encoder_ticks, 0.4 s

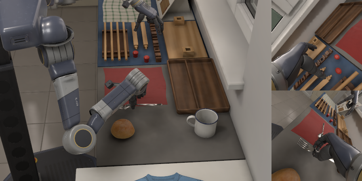R joints 83 46 -98 112 72 -73 -45, 363 -166 42, 0 0 -100, 32 95 0, 9, tips 15 33 125, 24 60 125, 6 55 125, -10 41 62, -21 39 56. L joints 51 66 -74 87 66 -67 -2, 569 205 135, -1 0 -100, -86 52 1, 96, tips 15 12 123, 24 -105 124, 6 -106 125, -10 -40 67, -21 -39 60. Torso joints 531. Base. Camera -55 -1379 1155, 26 73 -63, 94 -34 0
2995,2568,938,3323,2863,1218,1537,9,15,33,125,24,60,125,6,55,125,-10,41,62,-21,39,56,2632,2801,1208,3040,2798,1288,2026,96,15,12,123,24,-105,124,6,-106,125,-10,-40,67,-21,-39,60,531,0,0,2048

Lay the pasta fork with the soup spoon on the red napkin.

2983,2579,961,3336,2875,1203,1555,0,16,37,124,24,58,125,6,53,124,-10,41,62,-21,40,56,2632,2801,1208,3040,2798,1288,2026,96,15,12,123,24,-106,124,6,-106,125,-10,-40,66,-21,-39,59,531,0,0,2048
